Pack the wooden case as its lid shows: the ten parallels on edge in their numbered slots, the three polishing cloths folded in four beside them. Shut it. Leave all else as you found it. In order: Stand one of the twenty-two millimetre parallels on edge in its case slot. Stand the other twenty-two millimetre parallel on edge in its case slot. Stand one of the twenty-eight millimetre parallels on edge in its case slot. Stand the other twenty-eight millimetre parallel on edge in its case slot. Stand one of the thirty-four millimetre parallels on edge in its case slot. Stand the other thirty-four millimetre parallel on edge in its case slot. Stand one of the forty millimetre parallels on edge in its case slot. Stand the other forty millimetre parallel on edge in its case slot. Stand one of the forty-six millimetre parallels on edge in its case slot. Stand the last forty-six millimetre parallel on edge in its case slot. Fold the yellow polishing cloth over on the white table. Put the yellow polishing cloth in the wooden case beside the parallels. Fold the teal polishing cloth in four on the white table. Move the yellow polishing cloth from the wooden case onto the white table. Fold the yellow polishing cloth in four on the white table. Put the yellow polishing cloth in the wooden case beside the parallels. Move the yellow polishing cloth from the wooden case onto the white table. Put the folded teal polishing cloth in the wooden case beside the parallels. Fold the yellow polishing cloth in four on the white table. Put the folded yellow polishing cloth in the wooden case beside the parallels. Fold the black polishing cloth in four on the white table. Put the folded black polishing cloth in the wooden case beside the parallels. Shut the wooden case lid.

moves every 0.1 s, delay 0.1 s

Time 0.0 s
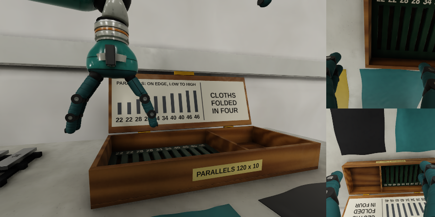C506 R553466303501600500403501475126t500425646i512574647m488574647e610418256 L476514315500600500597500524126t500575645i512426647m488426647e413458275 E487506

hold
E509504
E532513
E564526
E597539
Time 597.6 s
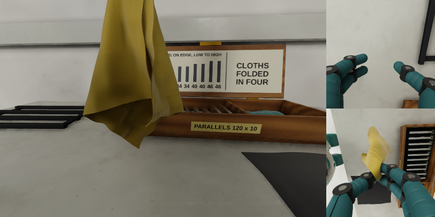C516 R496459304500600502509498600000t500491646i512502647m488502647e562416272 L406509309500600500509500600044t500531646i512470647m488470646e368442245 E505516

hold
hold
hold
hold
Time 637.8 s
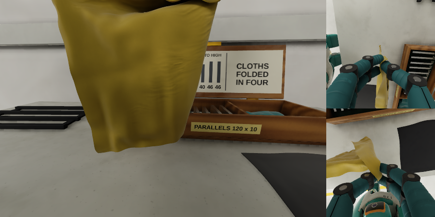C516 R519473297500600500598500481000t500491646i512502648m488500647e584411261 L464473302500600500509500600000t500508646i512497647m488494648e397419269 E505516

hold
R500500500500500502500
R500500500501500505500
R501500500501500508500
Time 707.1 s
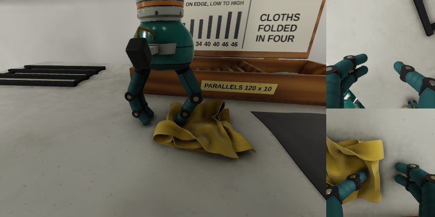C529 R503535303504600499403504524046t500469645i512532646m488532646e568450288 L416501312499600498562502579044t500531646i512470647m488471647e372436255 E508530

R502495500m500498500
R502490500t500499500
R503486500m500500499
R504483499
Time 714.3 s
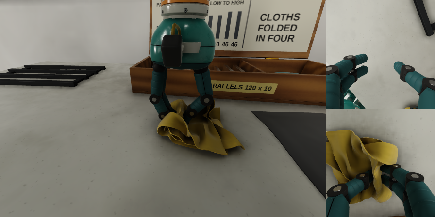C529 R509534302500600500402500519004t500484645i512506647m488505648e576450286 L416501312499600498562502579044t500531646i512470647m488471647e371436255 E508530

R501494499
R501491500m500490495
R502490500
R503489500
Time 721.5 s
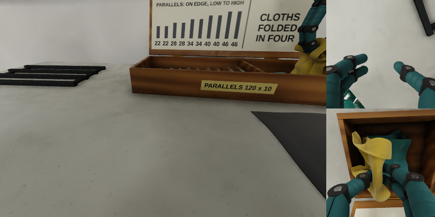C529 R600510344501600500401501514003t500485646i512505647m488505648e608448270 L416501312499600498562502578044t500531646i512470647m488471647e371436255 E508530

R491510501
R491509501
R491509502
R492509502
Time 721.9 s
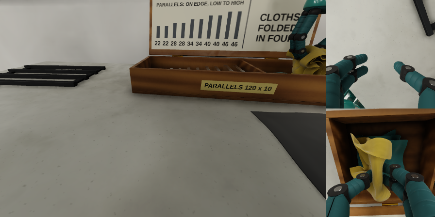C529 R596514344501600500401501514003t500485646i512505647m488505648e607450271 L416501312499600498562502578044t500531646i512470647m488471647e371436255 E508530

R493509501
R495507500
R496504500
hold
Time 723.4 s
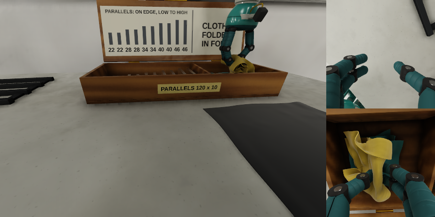C528 R558514361501600500401501489003t500485646i512505647m488505648e590449294 L396498284499600498540502592044t500531646i512470647m488471647e367432217 E490528

hold
hold
hold
hold
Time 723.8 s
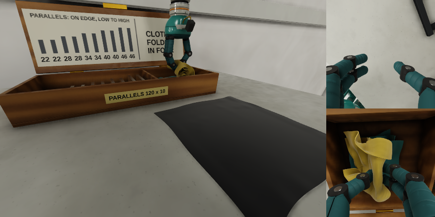C526 R513518376500600500409501459003t500485646i512505647m488505648e564452322 L382501254500600498510502599044t500531646i512470647m488471647e375436181 E475526

hold
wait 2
R499501500
R499502500
R498504499
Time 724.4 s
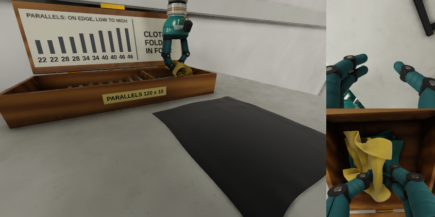C526 R511518376500600500409501458003t500485646i512505647m488505648e563452323 L382501252500600498509502600044t500531646i512470647m488471647e376436180 E475526

R496505498
R494507497
R493509496
R493510496
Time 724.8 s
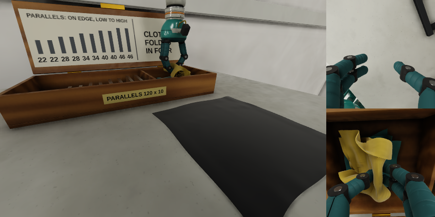C526 R509520375500600500409501458003t500485646i512505647m488505648e562453323 L382501252500600498509502600044t500531646i512470647m488471647e376436180 E475526

R494509497
R495509498
R496509498e496501500
R496509498
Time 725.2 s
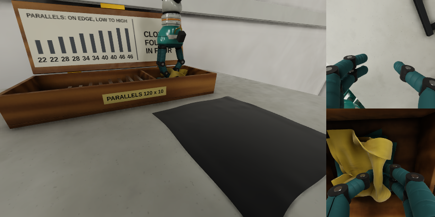C526 R507525374500600500409501458003t500485646i512505647m488505648e560455323 L382501252500600498509502600044t500531646i512470647m488471647e376436180 E475526

R496508499
R498509499
R498506499
R498504499
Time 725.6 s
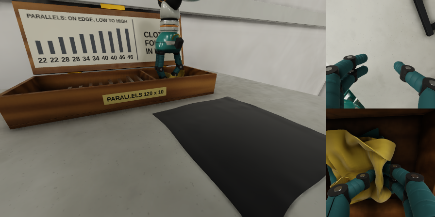C526 R505529374500600500409501458003t500485646i512505647m488505648e559456323 L382501252500600498509502600044t500531646i512470647m488471647e376436180 E475526

hold
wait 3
Rt500506498i500496498m500495497
Rt500498499i500508499m500508498
Rt500491500i500518500m500518499
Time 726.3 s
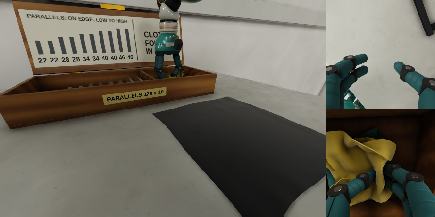C526 R505529373500600500409501458004t500485646i512506647m488505648e558457324 L382501252500600498509502600044t500531646i512470647m488471647e376436180 E475526

Rt500489500i500519499m500519499
Rt500490500m500516500
Rt500495500i500507500m500507500
Rt500499500
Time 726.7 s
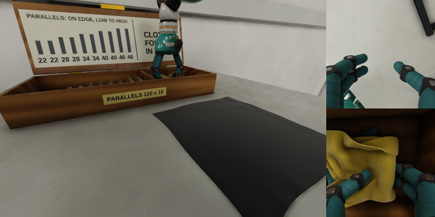C526 R505529373500600500409501458033t500474645i512524646m488524646e559457324 L382501252500600498509502600044t500531646i512470647m488471647e376436180 E475526

hold
hold
hold
hold
R501500500
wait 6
R500498500
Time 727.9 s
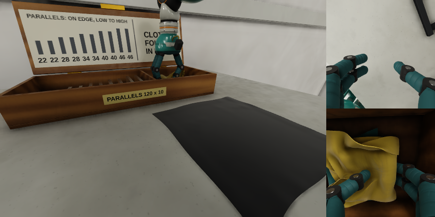C526 R505529373500600500409501458034t500474645i512525647m488525647e559457324 L382501252500600498509502600044t500531646i512470647m488471647e376436180 E475526

R500494500
R501489501
R503487501
R503483501
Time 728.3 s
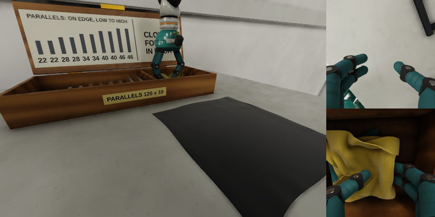C526 R505526374500600501409501458034t500474645i512525647m488525647e559456323 L382501252500600498509502600044t500531646i512470647m488471647e376436180 E475526

R503479502
R503479502
R503481501
R503484501
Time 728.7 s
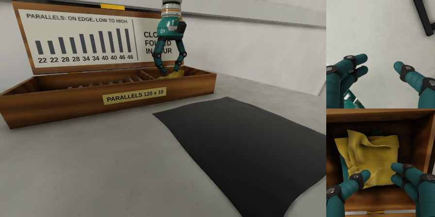C526 R507518374500600500409501458034t500474645i512525647m488525647e560452323 L382501252500600498509502600044t500531646i512470647m488471647e376436180 E475526

R503488502
R503494501
R501498500
hold
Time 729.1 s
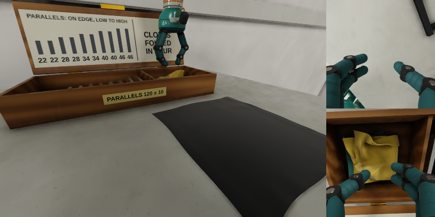C526 R508513375500600500409500458034t500474645i512525647m488525647e561450323 L382501252500600498509502600044t500531646i512470647m488471647e376436180 E475526

hold
R501501500
R503502499
R508505497501500501500e512496499
R511508495502500501500
R514509493502500501500
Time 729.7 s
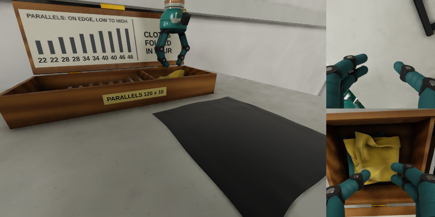C526 R510514374500600501409500458034t500474645i512525647m488525647e564449322 L382501252500600498509502600044t500531646i512470647m488471647e376436180 E475526

R514509493502500502500
R511511495503500502500
R507513497503500501500
R504513499503500501500
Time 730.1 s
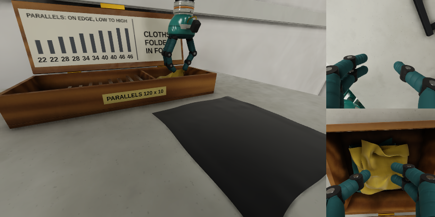C526 R515518371498600505409500458034t500474645i512525647m488525647e573449321 L382501252500600498509502600044t500531646i512470647m488471647e376436180 E475526

R501512501503500502500
R499510503
R498507506502500501500
R496504509
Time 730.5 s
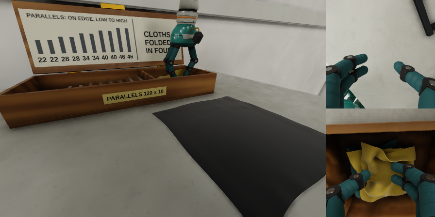C526 R516524372496600509410500457034t500474645i512525647m488525647e575451321 L382501252500600498509502600044t500531646i512470647m488471647e376436180 E475526

R495502511502500501500
R494501512
R495501512
R495501511501500500500
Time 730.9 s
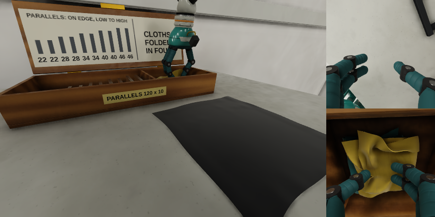C526 R514525377495599511410500457034t500474645i512525647m488525647e572453322 L382501252500600498509502600044t500531646i512470647m488471647e376436180 E475526

R495501511502500501500
R494501511502500501500
R495501512502500501500
R495502511502500501500
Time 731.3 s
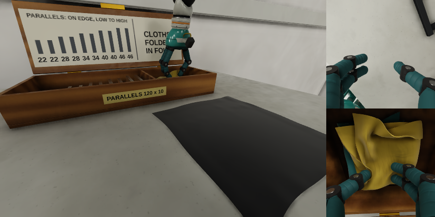C526 R512525381494599513410500457034t500474645i512525647m488525647e568455323 L382501252500600498509502600044t500531646i512470647m488471647e376436180 E475526

R496503510503500501500
R497504509503500501500
R497505508502500501500e495501500
R497506507502500501500
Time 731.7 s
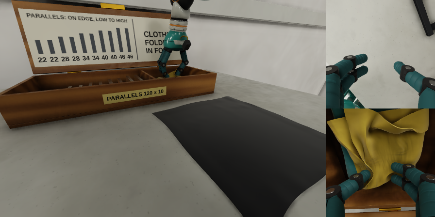C526 R510526386492598517410500457034t500474645i512525647m488525647e565457323 L382501252500600498509502600044t500531646i512470647m488471647e376436180 E475526

R497504506
R499501504
R499497502
R500491500
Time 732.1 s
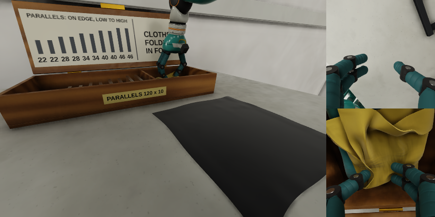C526 R509528389492598519410500457034t500474645i512525647m488525647e563457324 L382501252500600498509502600044t500531646i512470647m488471647e376436180 E475526

R501487497499500500500
R502483492498500499500
R502482488496500498500
R503480486495500498500
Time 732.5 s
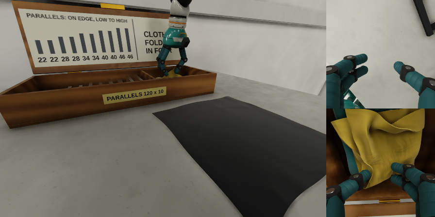C526 R509523387492598517410500457034t500474645i512525647m488525647e564455323 L382501252500600498509502600044t500531646i512470647m488471647e376436180 E475526

R504480485495500497500
R503481485495500497500
R503483487495500498500
R502488492496500499500
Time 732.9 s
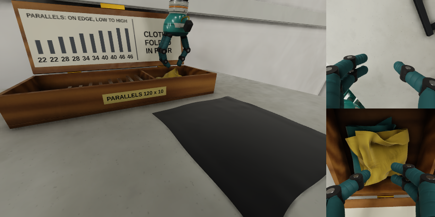C526 R510514381496599510410500457034t500474645i512525647m488525647e566450322 L382501252500600498509502600044t500531646i512470647m488471647e376436180 E475526

R501494495498500499500
hold
hold
hold
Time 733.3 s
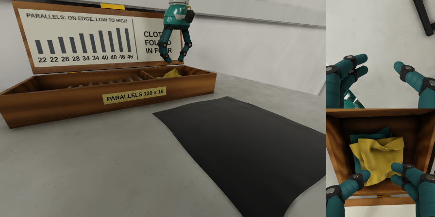C526 R511511378497600507409500458034t500474645i512525647m488525647e566449322 L382501252500600498509502600044t500531646i512470647m488471647e376436180 E475526

R500500499500501500500
R499499497499502500500e499495499 L501500501500499500500
R497498492499506500500 L503501503
R494497486499510500500 L506502504500498500500t500499500i500501500
R493496481498513500500 L510503506500497500500
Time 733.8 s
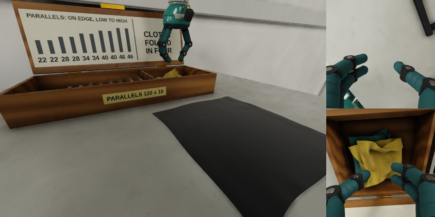C526 R510510376497600506408500462034t500474645i512525647m488525647e566447322 L383501253500600498508502600044t500531646i512470647m488471647e376435180 E475526

R491494478497514500500 L513503508500496500500m500501500
R491494476497516500500 L516504510500495500500t500499500
R491495476497517501500 L518504512500494500500t500499500i500501500m500502500
R491495476498516501500 L520505513500494500500m500501500
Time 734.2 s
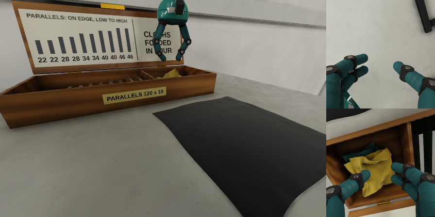C526 R507508367498600503402499482034t500474645i512525647m488525647e568445321 L388502256500600498502502600042t500530646i512471647m488471647e375434185 E475526

R491496476498516500500 L521505513500494500500t500499500m500501500
R490497476498516500500 L521505513500494500500i500501500
R490499476498517500500e499492498 L521505514500494500500t500499500m500501500
R490501476498517500500 L521505514500494499500e504492521
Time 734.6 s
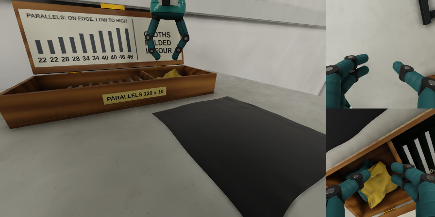C526 R502507356498600501400498507034t500474645i512525647m488525647e569442320 L397504262500600497493503600041t500529646i512471647m488472647e376432193 E475526

R489503476499516500500 L521505513501494499500t500499500i500501500m500501500
R489504476500516500500 L520505513501494500500
R490504476500516500500 L520506513500494500500t500499500m500501500
R489504476500516500500 L521505514500494500500i500501500
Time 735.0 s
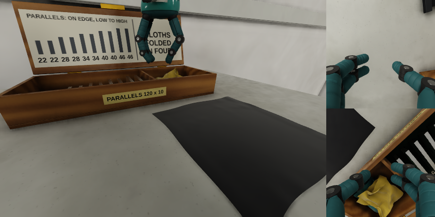C526 R498508346498600501405498532034t500474645i512525647m488525647e568440320 L406507267500600497483503599039t500528646i512472647m488473647e378429203 E475526

R489505477499516500500 L521505514500494500500t500499500m500501500
R489504476499517500500 L521505513500493500500i500501500
R489504475500517500500 L520505513500494499500t500499500m500501500e509495522
R489504475500517500500 L520505513501494499500i500501500
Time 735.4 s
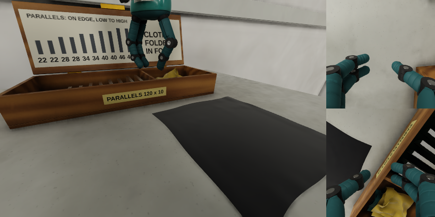C526 R493510335498600501416498554034t500474645i512525647m488525647e565439320 L415509273500600497474503596037t500528646i512473647m488474647e380428213 E475526

R489504476499516500500 L521505513501494500500m500501500
R489504476499516500500 L520506513500494500500i500501500
R489504477500517500500e487492498 L519505513500494500500t500499500m500501500
R490504476500517500500e486493498 L517504511500495500500i500501500
